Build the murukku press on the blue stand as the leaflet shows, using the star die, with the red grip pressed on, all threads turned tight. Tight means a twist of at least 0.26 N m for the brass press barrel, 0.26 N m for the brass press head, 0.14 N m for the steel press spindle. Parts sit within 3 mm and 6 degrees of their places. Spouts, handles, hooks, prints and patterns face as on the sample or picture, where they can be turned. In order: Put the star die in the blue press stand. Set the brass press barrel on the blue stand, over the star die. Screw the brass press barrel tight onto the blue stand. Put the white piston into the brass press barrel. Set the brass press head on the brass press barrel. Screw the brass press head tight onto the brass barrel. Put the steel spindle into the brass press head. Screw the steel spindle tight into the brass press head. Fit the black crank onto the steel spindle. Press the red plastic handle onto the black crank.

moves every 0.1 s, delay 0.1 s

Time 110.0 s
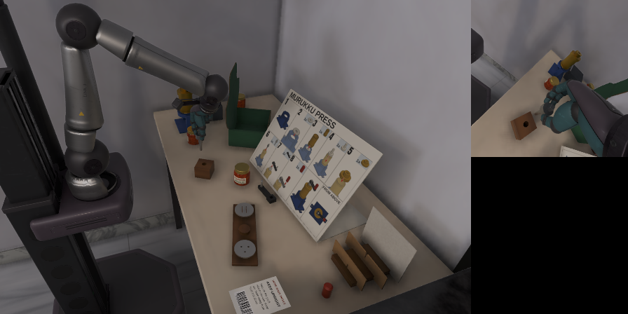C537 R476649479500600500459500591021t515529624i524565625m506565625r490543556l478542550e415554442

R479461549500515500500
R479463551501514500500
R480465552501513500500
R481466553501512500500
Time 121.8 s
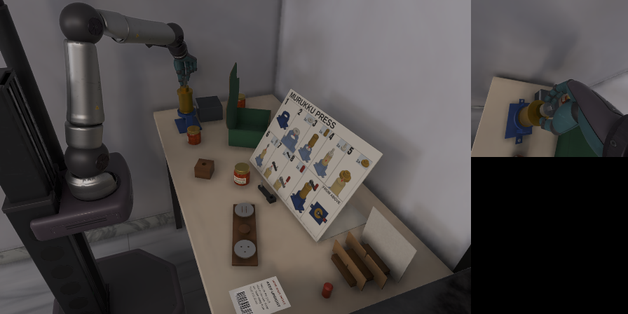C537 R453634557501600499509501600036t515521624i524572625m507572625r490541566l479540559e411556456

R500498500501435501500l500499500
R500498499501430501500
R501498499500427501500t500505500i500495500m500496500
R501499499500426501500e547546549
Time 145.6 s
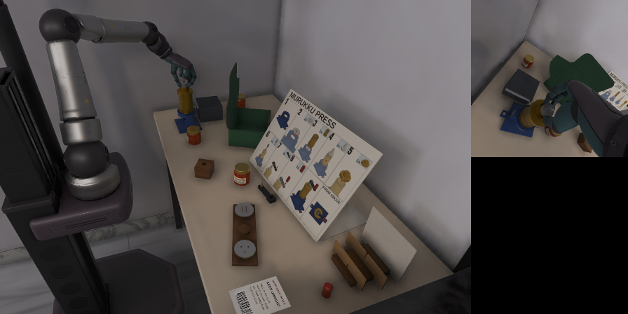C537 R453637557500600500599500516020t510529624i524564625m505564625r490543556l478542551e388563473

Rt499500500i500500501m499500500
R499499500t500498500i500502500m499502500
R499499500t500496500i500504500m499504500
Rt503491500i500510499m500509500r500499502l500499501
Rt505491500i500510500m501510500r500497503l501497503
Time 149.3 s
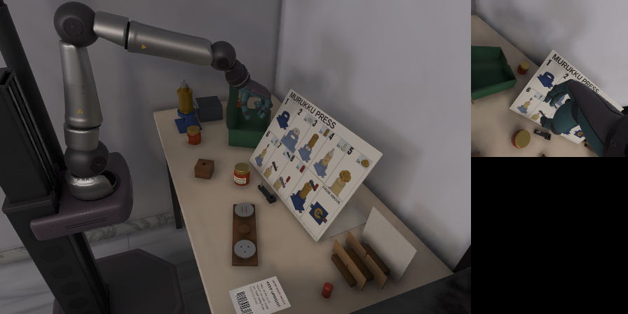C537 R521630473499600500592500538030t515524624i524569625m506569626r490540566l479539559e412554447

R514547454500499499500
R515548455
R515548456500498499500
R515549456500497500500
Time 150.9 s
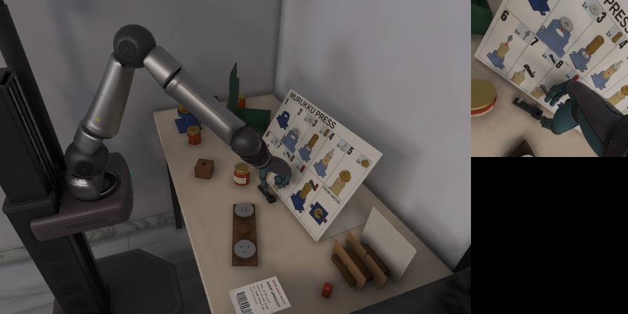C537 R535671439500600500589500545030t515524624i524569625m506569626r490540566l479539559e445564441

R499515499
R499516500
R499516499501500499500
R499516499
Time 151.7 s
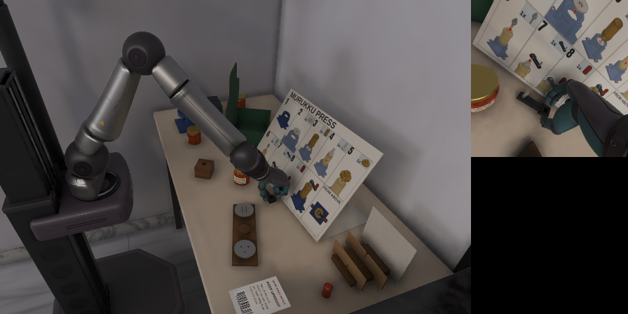C537 R535681439500600500589499545029t515524624i524569625m506568625r490540566l479539559e451568438

hold
Rm500502500
hold
hold
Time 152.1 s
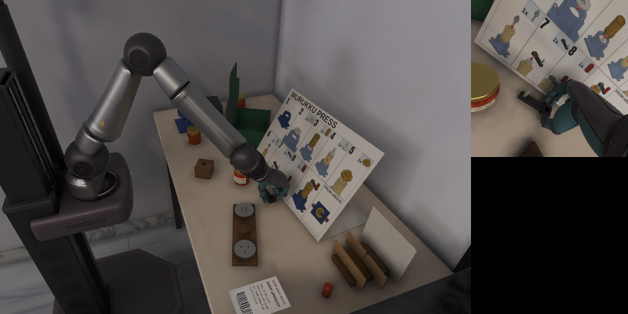C537 R535682439500600500589499545030t515524624i524569625m506569625r490540566l479539559e451568438

hold
hold
R500499500
Rm500499500
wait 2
R499500500t500505500i500495500m500495500
R499501500i500491500
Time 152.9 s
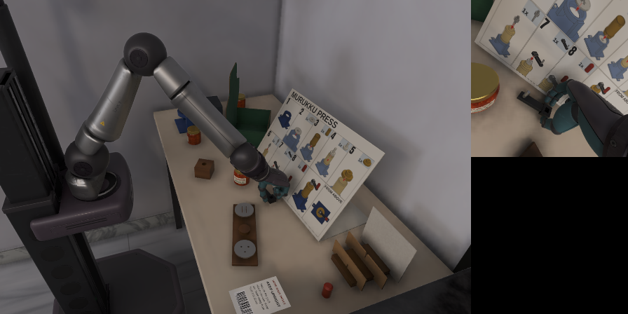C537 R535682439500600500589500546030t515524624i524569625m506569625r490540566l479539559e451568438

Ri500496500m500495500
Rt500504500i500496500m500495500
Rt501505499i499499500m500498499
Rt501513497i499495499m500495498r500500498l500500498
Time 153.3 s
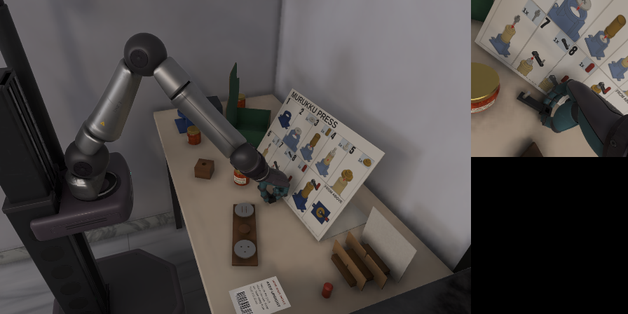C537 R535682439500600500589499545021t515528625i524564625m506564626r490540566l479539559e452568438

Rt502521493i498491497m499492496r500500497l501500497
Rm499491496
Rt502521493i498489496m499489496r500500497l501501497
Rm500489496r500500497
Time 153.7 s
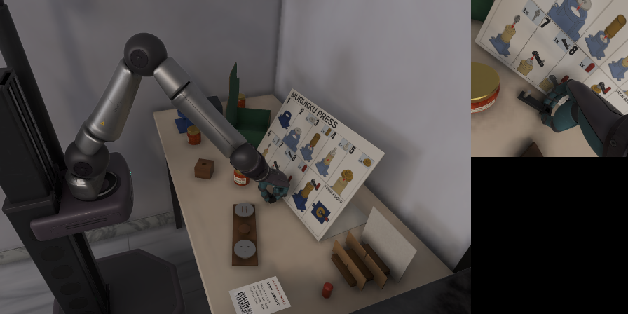C537 R535682439500600500589500546018t515530624i523564625m506564625r490540563l479539557e452568438

Rl500500498
Ri499489497r500500497l500500498
hold
Rr500501497l500501498
R500496500e501497503
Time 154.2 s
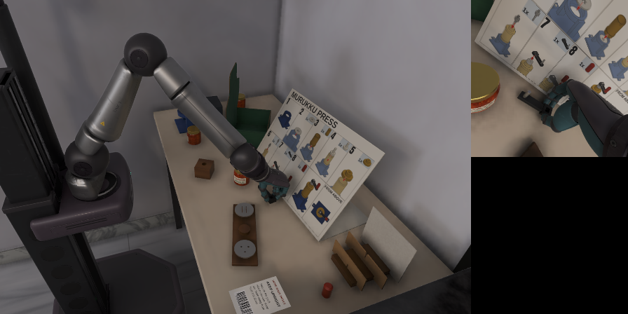C537 R535682439500600500589500545018t515530624i523563625m506563625r490540560l479540554e452568438

R500489500e501491503
R500481500r500501498l500501498e501482502
R499473499e499475501
R499468499e498472501
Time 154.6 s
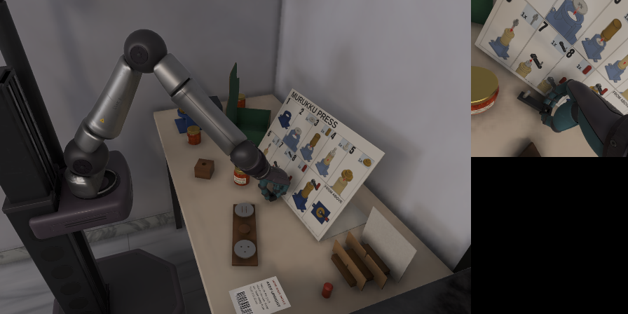C537 R535679439500600500589500546018t515530624i524563625m506563625r490541557l479541552e452565439

R499468500r499501499e498472501
R499471500e499473501
R499474500e501475500
R499474499e501475500
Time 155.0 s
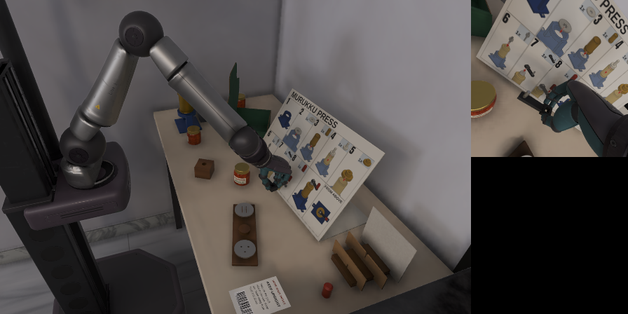C537 R535669439500600500589499546018t515530624i524563625m506563625r490542556l478542551e451555439

R499474499e501475500
R499474499e501475500
R499475500e501475500
R499476500e502476500
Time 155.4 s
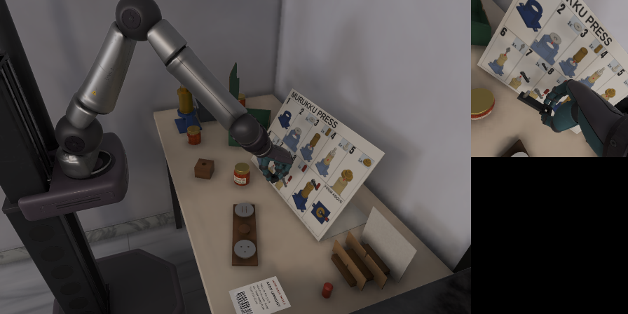C537 R535660439500600500589500546018t515530624i524563625m506563625r490542556l478542551e451546439

R499481500e504478499
R499488500e504486499
hold
hold
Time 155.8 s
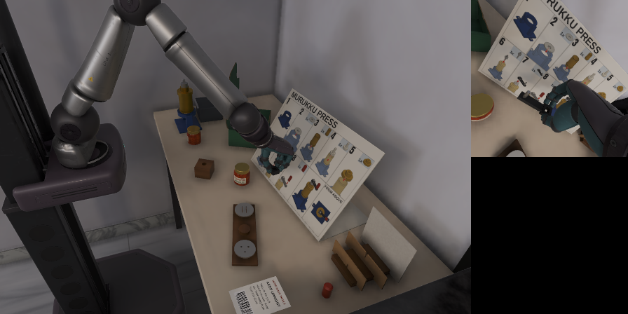C537 R535653439500600500589500546018t515530624i524563625m506563625r490542556l478542551e452539439

hold
R495494503500496500500
R489490507500492500500
R481483514500485500500
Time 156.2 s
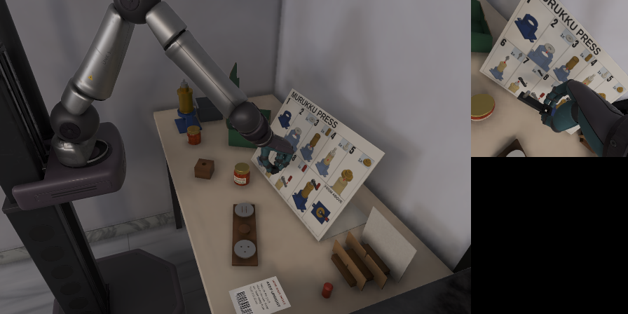C537 R534652440500600500588500548018t515530624i524563625m506563625r490542556l478542551e452538439

R474479521500478500500
R469474528500472500500
R466473532500468500500
R464471534500466500500
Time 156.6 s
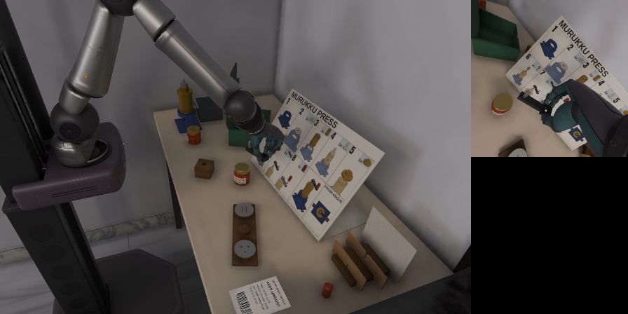C537 R525645447501600500572500569018t515530624i524563625m506563625r490542556l478542551e445534438

R463471535500466500500
R463471537500466500500
R462472539500466501500
R462472541500466501500
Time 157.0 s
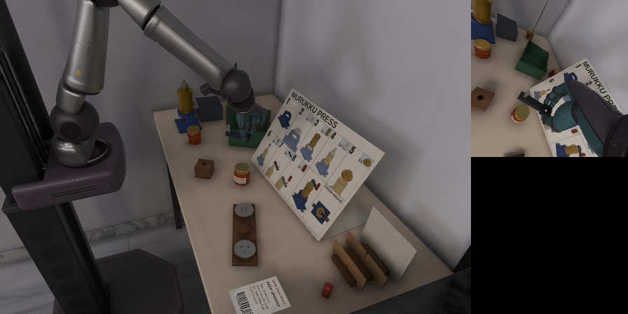C537 R514636458501600500543500590018t515530624i524563625m506563625r490542556l478542551e437530438

R462472542500466501500
R462473544500466500500
R462473546500466500500
R461475548500465501500
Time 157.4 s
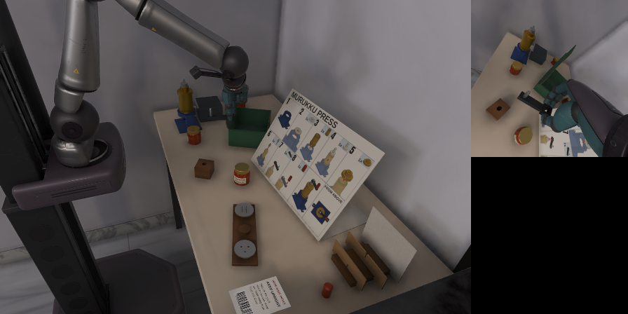C537 R500625475501600500498500600018t515530624i524563625m506563625r490542556l478542551e430527439

R461475549500466501500
R461477550500466501500e497500513
R461478552501466500500
R462481553501466500500
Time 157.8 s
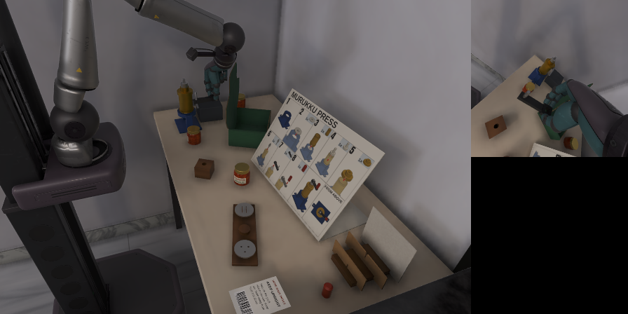C537 R486617493501600500457501590018t515530624i524563625m506563625r490542556l478542551e427526442

R463483554500466501500
R464486555500467501500
R465488557500467501500
R467492557501467500500
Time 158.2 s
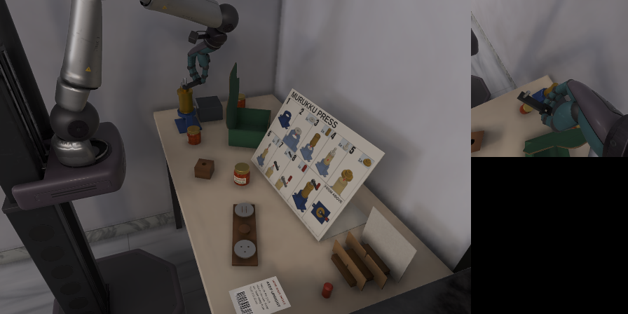C537 R475612510500600500428500569018t515530624i524563625m506563625r490542556l478542551e430528448

R468496557500466500500
R470501556500466500500e519525544
R472505556500466500500e518530550
R476511554501466500500
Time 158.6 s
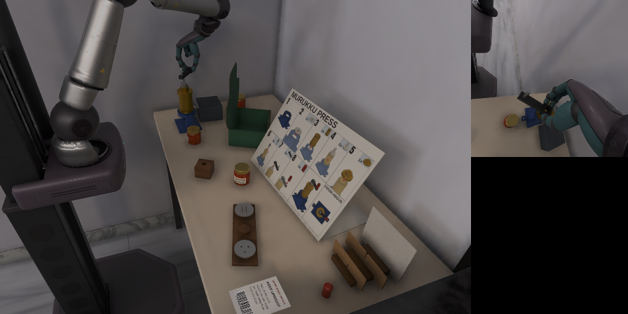C537 R463611533500600500404500529018t515530624i524563625m506563625r490542556l478542551e436534460

R478517552501467500500
R482525547500469500500
R485531540500472500500
R490531527500480500500
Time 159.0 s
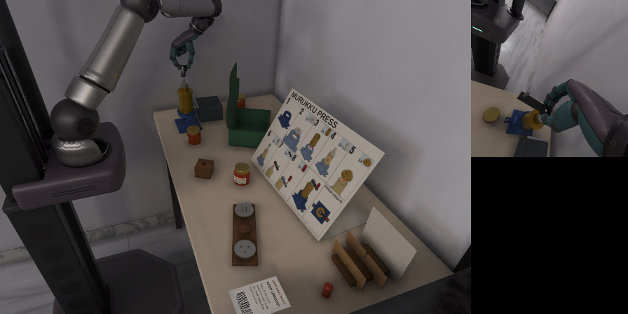C537 R455617551500600500401500490018t515530624i524563625m506563625r490542556l478542551e442548479

R495526515501488500500
R498516505501495500500
hold
hold
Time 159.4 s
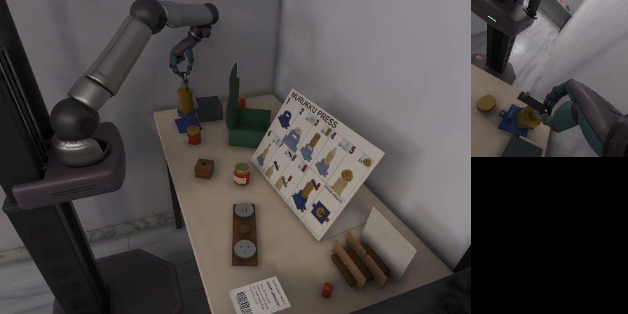C537 R454626557500600500403500475018t515530624i524563625m506563625r490542556l478542551e443558489

hold
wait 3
R499499497
hold
hold
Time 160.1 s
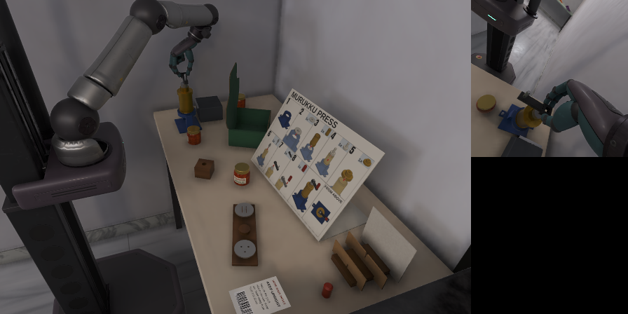C537 R454626557500600500403500475018t515530624i524563625m506563625r490542556l478542551e443558489

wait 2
R500499499499499500500
R499500499499498500500
R499502499498498500500
R499504499498497500500
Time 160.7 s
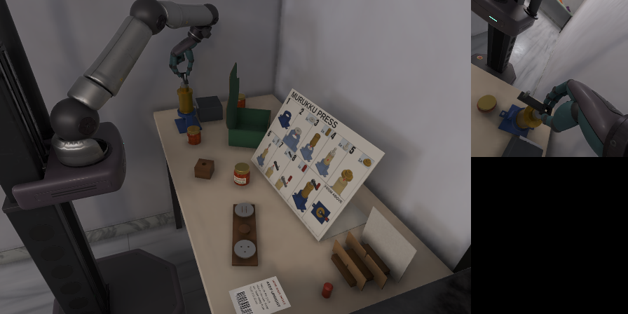C537 R454626557500600500403500474018t515530624i524563625m506563625r490542556l478542551e443559489

R499505499
R499506499
R499506498
R499506498
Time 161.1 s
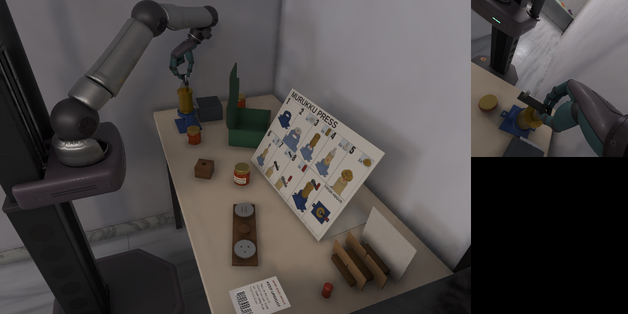C537 R453628557500600498404499472018t515530624i524563625m506563625r490542556l478542551e443560491

R500506498
R500507499
R500508499
R500508499t501520493m499490496r500501500
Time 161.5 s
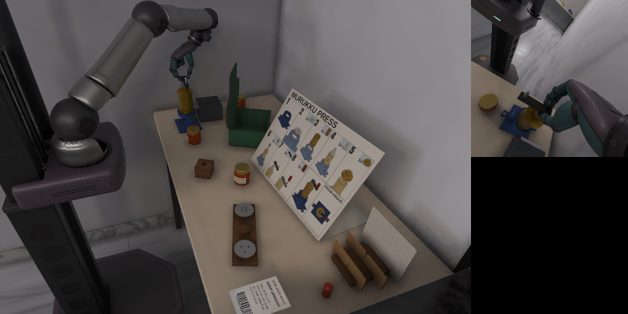C537 R453630557500600498404499472018t515530624i524563625m506563625r490542556l478542551e444561491

R500508498
hold
R499504498
R499503499
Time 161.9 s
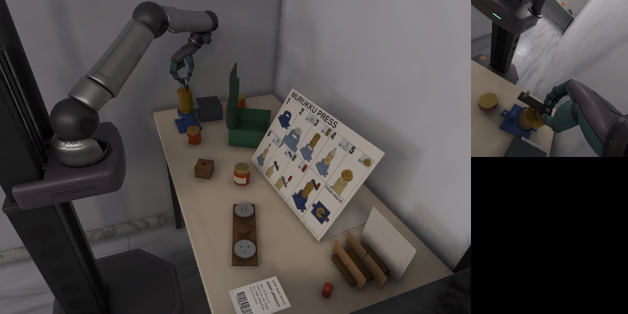C537 R453632557500600498404499472018t514530624i524563625m506564625r490543556l478542551e444562491

hold
hold
R499499499
hold
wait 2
